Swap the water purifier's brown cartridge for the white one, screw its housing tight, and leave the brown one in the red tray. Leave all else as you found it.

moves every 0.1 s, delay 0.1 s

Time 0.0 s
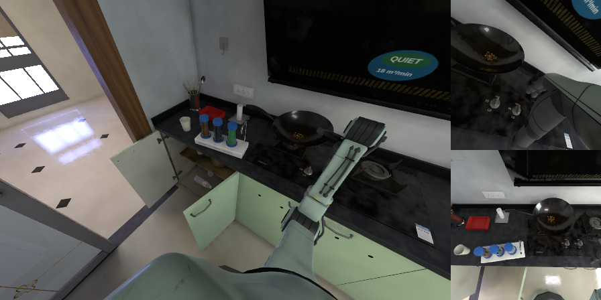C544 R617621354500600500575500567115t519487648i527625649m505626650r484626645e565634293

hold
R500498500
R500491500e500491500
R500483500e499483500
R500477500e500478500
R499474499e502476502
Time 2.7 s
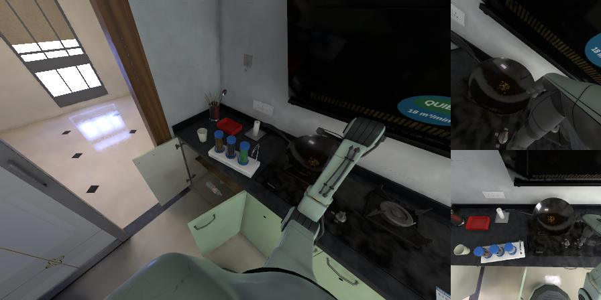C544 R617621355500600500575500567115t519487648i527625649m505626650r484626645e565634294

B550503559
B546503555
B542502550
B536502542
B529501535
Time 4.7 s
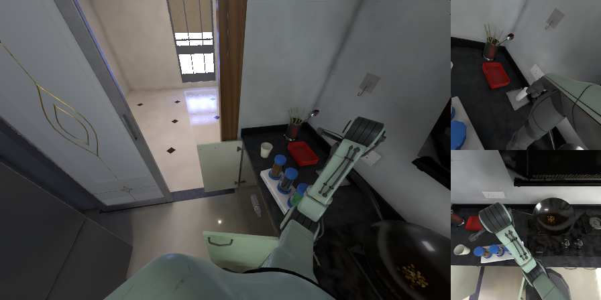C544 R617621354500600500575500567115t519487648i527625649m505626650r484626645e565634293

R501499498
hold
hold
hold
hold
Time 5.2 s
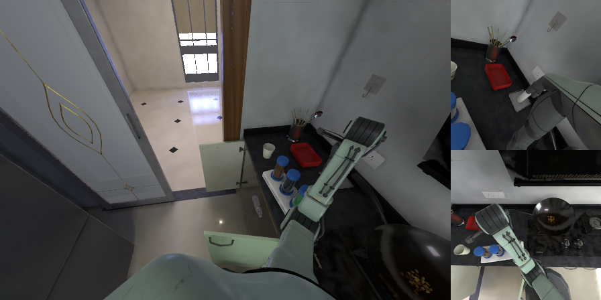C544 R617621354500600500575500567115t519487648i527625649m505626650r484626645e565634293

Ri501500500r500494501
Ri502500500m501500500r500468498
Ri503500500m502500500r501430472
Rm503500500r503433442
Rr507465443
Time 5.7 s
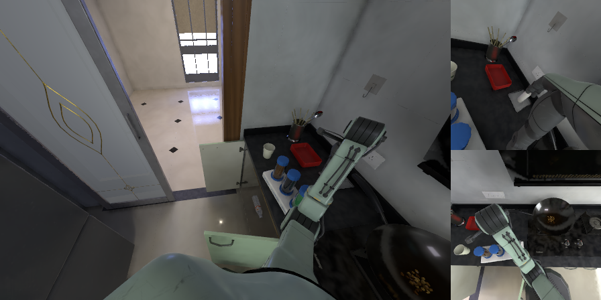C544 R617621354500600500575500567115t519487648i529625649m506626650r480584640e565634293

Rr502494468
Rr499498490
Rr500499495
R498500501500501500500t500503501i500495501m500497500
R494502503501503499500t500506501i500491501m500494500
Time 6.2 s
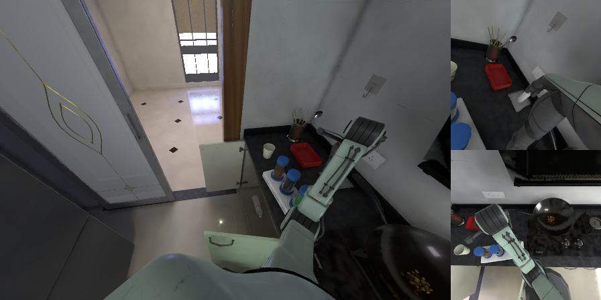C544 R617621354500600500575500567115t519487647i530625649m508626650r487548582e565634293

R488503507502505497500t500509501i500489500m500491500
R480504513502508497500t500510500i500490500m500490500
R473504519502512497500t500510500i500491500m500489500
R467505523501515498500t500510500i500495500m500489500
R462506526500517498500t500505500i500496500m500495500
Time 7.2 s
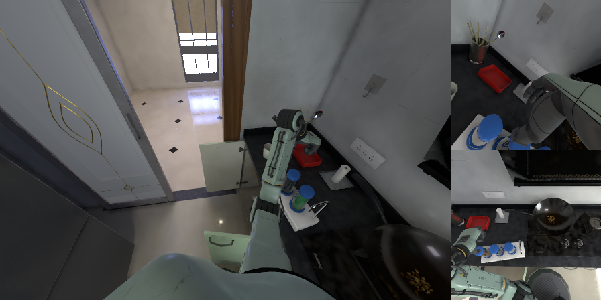C544 R588628374507600502597493525076t520508649i530604650m508604650r487548580e537637306

R480518513500508500500t500505500i500497500m500497500
R489516507500505500500t500497500i500501500m500501500r500500501
R496512503
R499505501
R499501500500500500500
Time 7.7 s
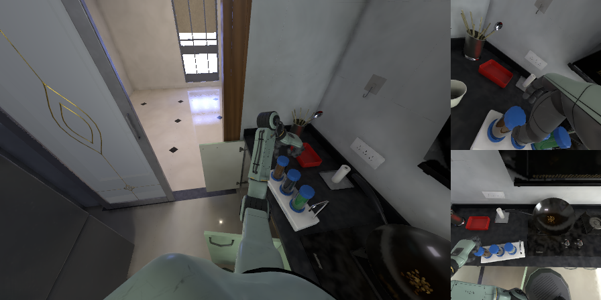C544 R578637380508600501599492511072t520511649i531602650m508602650r487548580e530638308

hold
R500500500
hold
hold
R501499500
hold
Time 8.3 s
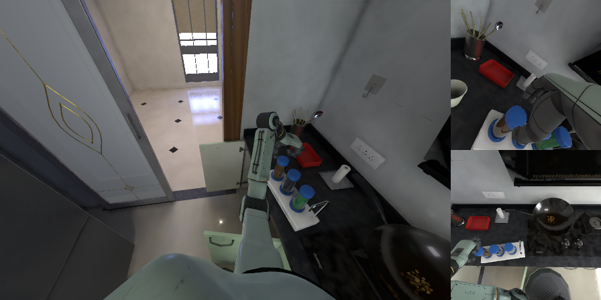C544 R578637380508600501599492511073t520510649i531602650m508602650r487548580e529638308

R501500500
hold
hold
R500506500500500501500
R500512501500500503500t500501500i500499500m500498500
R501517501500500504500t500505500i500495500m500495500
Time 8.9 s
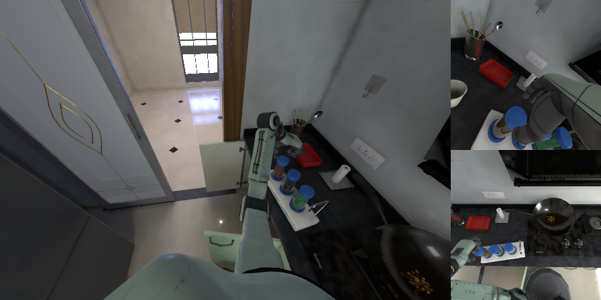C544 R578638380507600501599493511073t520510649i531602650m508602650r487548580e530638307

R501520500500500504500m500495500
R501518499499500504500t500504500i500495500m500495500
R501513500500500503500t499500500i500499500m500499500
R500506500t500507499i500496499m500496499r500500499
R500502500t500501500i500499500m500499500r499500500
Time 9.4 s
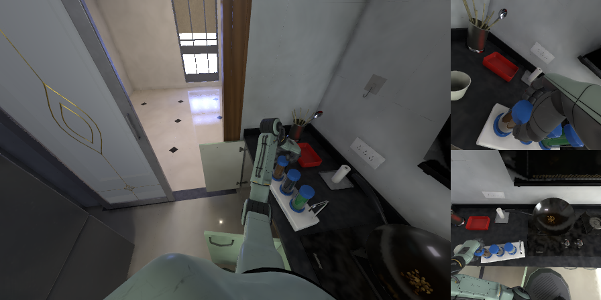C544 R579648381500600500599500511063t520515649i530597650m508596650r487548580e531640305

R500500500500500500500t500501500i500499500m500499500
Rt500508500i500495500m500495500r500500498
Rt500501500i500499500m500499500r501500500
Rt500503500i500497500m500497500
Rt500506500i500498500m500497500r500500501
Rt501517497i500492499m500492498r500501497
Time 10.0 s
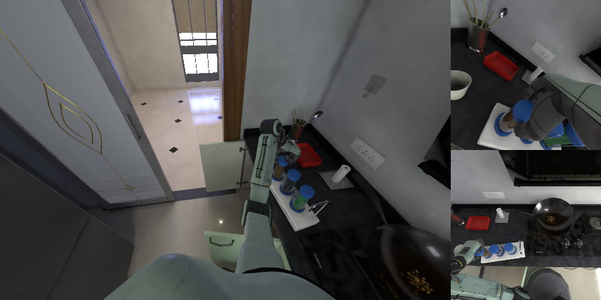C544 R579648381500600500599500511054t519519649i531593650m508593650r487548579e531640305

Rt502526495i499488498m500488497r500500496
Rt502523495i499490498m500489497
Rt501520497i499491499r500500497
Rt501516497i499492499m500491498r500500497
Rt501514498i499494500m500493499r500500497
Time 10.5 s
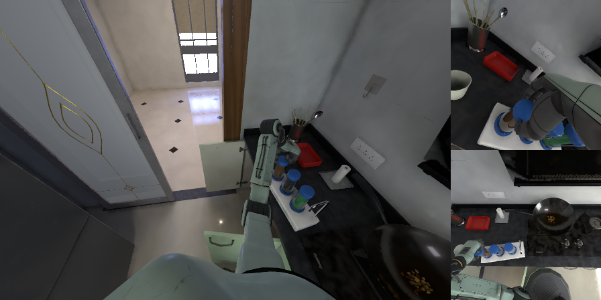C544 R578648381500600500599500511049t519522649i531590650m508591650r487548575e531640305

Rt501511498i499495499m500494499r500501497
Rt501512498m500493499r500501497
R501500500500498500500t501520496i499491498m500489497
R501500500500497500500t502527494i499488498m499487496r500501498
R500500500500497500500t502528494r499501498
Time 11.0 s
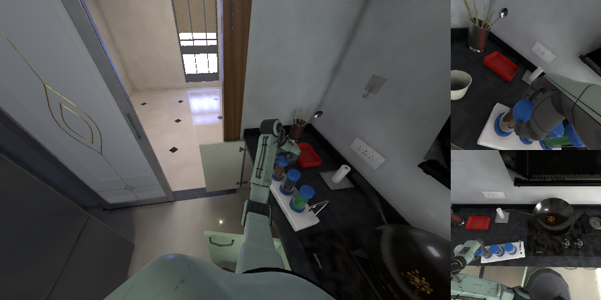C544 R579648381500600500599500512050t520521649i530590650m508591650r487550570e531640304

R500500500500496500500
R501500500500489500500t501527494r500501498
R501500500500480500500
R501500501500467500500t498526494m501489497
R500500501500457500500
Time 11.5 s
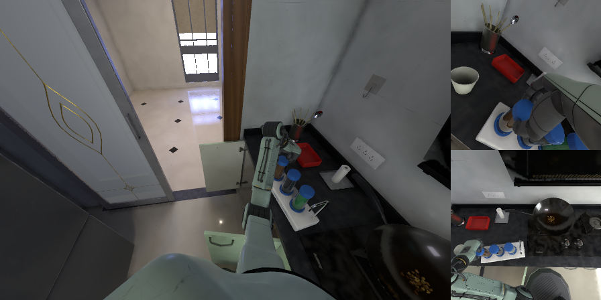C544 R579648381500600500596500530049t523522649i530590650m507589649r486551567e532643302

R500500501501454500500t495526494
R501500501501454501500
R501500500500455501500
R501500500501455501500t500525495i499491499
R502500500501455501500t500524495m500490498
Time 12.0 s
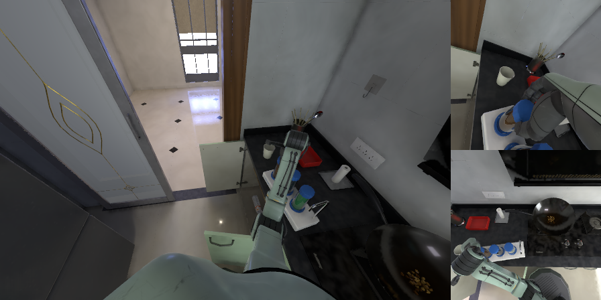C544 R578648381500600499542501591049t519521649i531589650m508590649r487551567e542647293

R502500500500454501500
R502500501500454501500t500523495
R502500501500455501500
R502500501500459501500t499522496i499492499m500491498
R502500502500468501500
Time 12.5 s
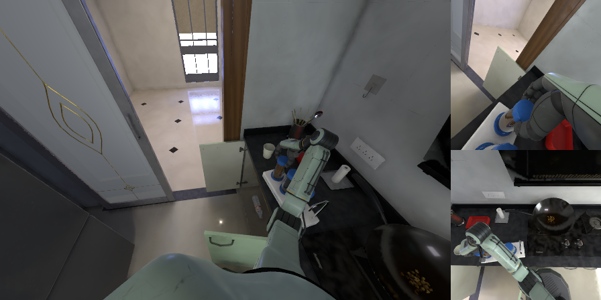C544 R578648380501600499458501591049t520521649i531589650m508590650r487551567e555638296

R502500502500478501500t499514498i499495499m500494499
R501500502500487500500t499503500i500499500m500498500
R500500502500494500500t499500500i499500500m500501500
R500500501500499500500t499500500i500501500
R501500501500505500500t499500500m500501500
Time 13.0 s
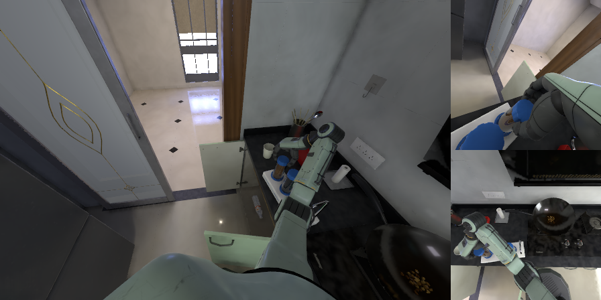C544 R579648380500600500428500569052t521519649i531590650m508590650r487551567e560630301

R501500501500513500500t499500500i500501500m500501500
R500500500500522500500t499497500i500504500m500504500
R499501500500533500500t499495499i500507500m500506500r500498505
R499501500500541500500t499495499r500497507
R499500499500544499500t499498500i500503500r500497508
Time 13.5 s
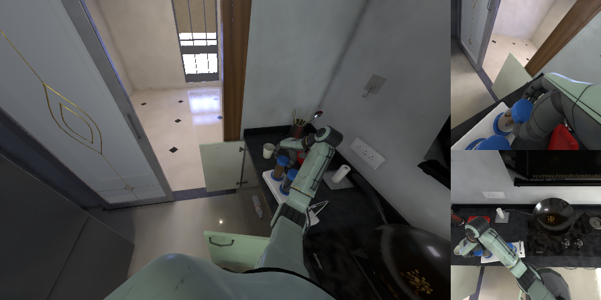C544 R579648381500600500455500589060t520516649i531595650m508595650r487551568e556637297

R499500500500545499500r500499507
R500500500500545500500t500501500r500500505
R500500500500544500500t500501500
R500500500499544499500
R499500500499545499500r500500501
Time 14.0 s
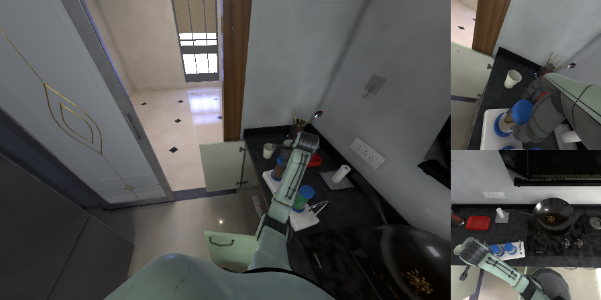C544 R579648381499600500538500593064t519514649i531598650m508597650r487548579e543647293

R499501501499545499500
R499501501499546499500
R500499500499542499500
R500499500498532499500
R499500500498521499500t500503500i500497500m500497500
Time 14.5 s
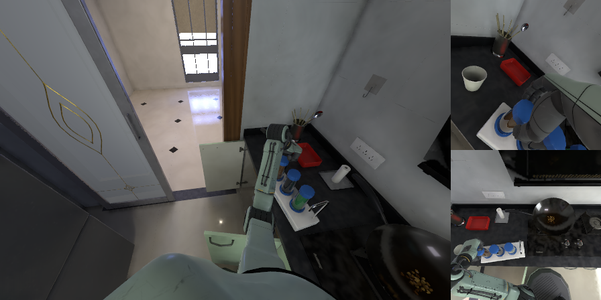C544 R579648381499600501592501539064t519515649i531598650m508597650r487548580e533643301

R499500500499511499500t500505500i500495500m500495500
R500500500499505499500t500505500i500495500m500495500
Rt500504500i500495500m500495500
R500500500500500500500t500499500i500495500m500496500
Rt500508499m500496499r500500499
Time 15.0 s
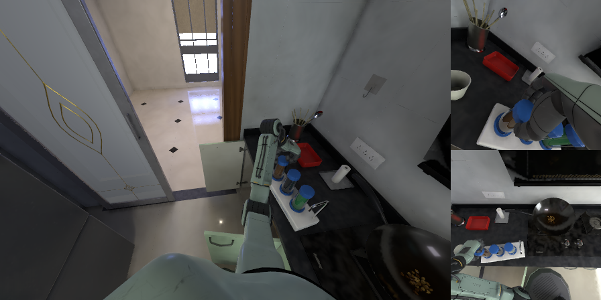C544 R579648381500600500599500511054t520519649i531592650m508592650r487548580e531640305

Rt501519497i499493499m500492498r500500497
Rt502527495i499490498m499489497r500500496
Rt502522496i499491498m499491497r500500496
R500499500500493500500t502520496i499490498m500489497r500500497
R501499500500482500500t501517498i499491499m500490498r500500497
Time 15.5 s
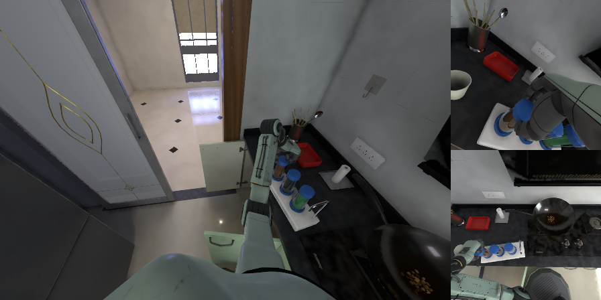C544 R579648381500600500599500512049t519522648i531589650m508591650r487548576e531640305

R501500499500470500500t501515498i499492499m500491498r500501497
R501500500500459501500t501514498i499494499m500492498r500501497
R500500500500454501500t500512498i500495499m500494498r500501497
R500500499501454500500t500511499i500496499m500495499r500501497
R501500500501455500500t499510499
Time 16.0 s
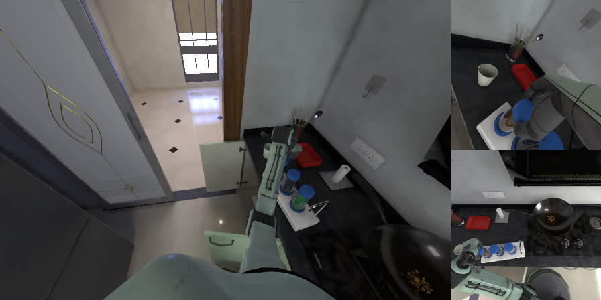C544 R579648381500600499574501567050t520520649i531589650m508590650r487549571e536646296

R501500500501455501500r500501498
R501500500500455501500t499511499r500502499
R501500500500455501500t499512499r500502499
R501500500501455501500
R502500500501455502500t499512498
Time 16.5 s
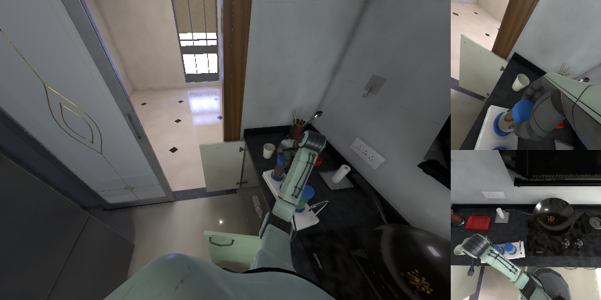C544 R578648381501600499497501600050t520520649i531589650m508590650r487552568e549644294

R502500500500456502500t499511498
R501500501500464501500
R502499500500475501500t498509499i499497500m500496499
R501499500500485501500t499504500i500499500m500499500
R501500501500492500500t499500500i500500499m500501500
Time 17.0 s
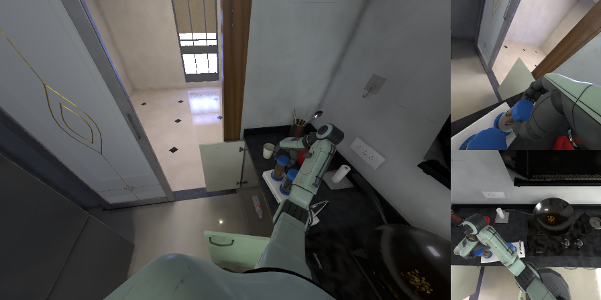C544 R579648380500600500432500574050t521520649i531590650m508590650r487552568e559632300

R501500501500498500500t500499500i500501500
R500500501500503500500m500501500
R500500500500511500500t499499500i500501500m500501500
R500500500500519500500t499497500i500502500m500503500
R500500499500530500500t499495500i500505500m500506500r500499503
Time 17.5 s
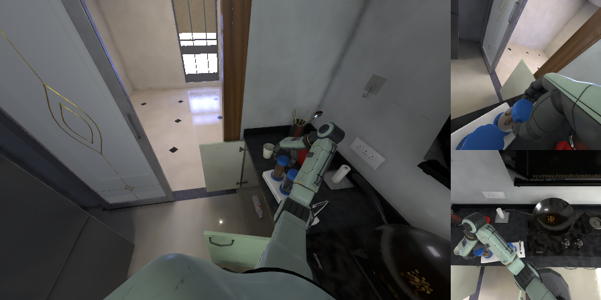C544 R579648381500600500433500574054t521518649i531591650m508591650r487552568e559632300

R499500500500539500500i500505500r500498506
R499501500500544500500t499499500r500499506
R499500500500545500500r500499506
R500500500500544500500r500499506
R500500500500544499500r500498505
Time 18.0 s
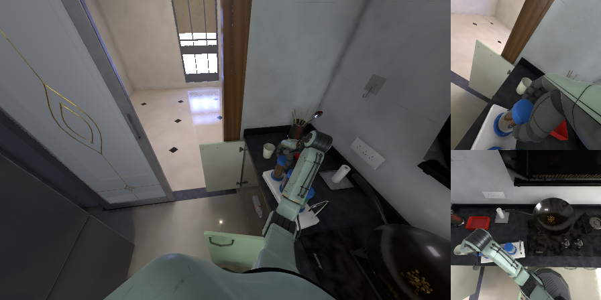C544 R579648381499600500500500600064t520514649i531597650m508597650r487550575e549644293

R499501500499545499500
R499500500499544499500
R499500500499544499500
R500501500499546499500
R500500501499544499500
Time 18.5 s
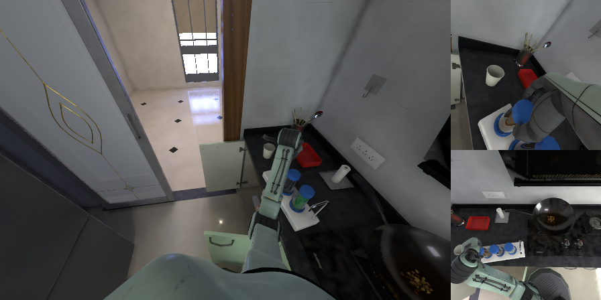C544 R579648380499600501575501566063t520515649i531597650m508597650r487548579e537646296

R499499501499535499500
R499500500499524499500t500502500i500498500m500498500
R499500500499514499500t500505500i500495500m500495500
R500500500499507500500m500495500
Rt500504500i500495500m500495500
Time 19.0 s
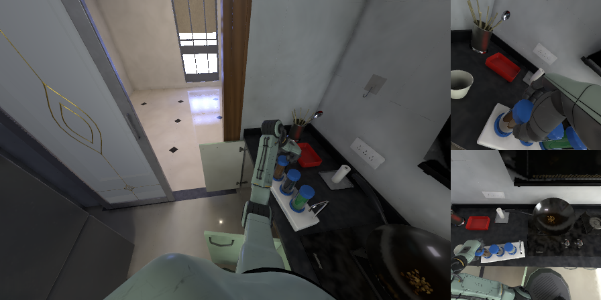C544 R579648381500600501599500513059t520516649i531595650m508595650r487548579e531641304

R500500500t500504500i500496500m500496500
Rt500504499i499498500m500498499
Rt501515497i499494499m500493497r500500497
R500500500500498500500t502525495i499489498m500488496r500500496
R500499500500490500500m500489497
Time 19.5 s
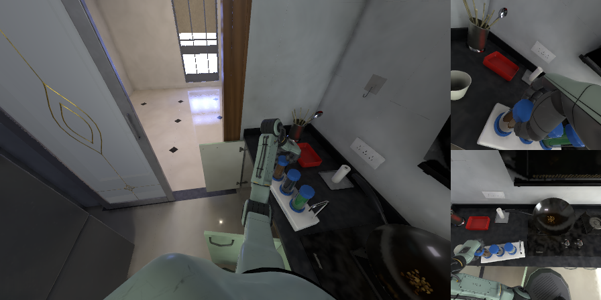C544 R579648381500600500599500512050t520521648i531590650m508591649r487548578e531640305

R500499500500481500500t501523496i499489499m500488498r500500497
R501499500500468500500t501521497i499490499r500500497
R501499500500457500500t501518497i499491499m500490498r500500497
R500500500500454500500t501515498i499494499m500493498r500501497
R500500500501454501500t500511498i500496499m500495498r500501497
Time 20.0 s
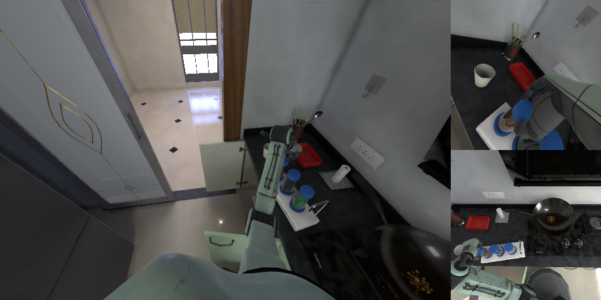C544 R579648381500600499578500563049t520521649i531589650m508590650r487548573e535645298

R501500500501455501500t499509499i500497500m500496499r500501497
R501500500501455501500t499509499r500501497
R500500500500455501500
R501500500500455501500t499510499i499497499r500502498
R502500500500455501500
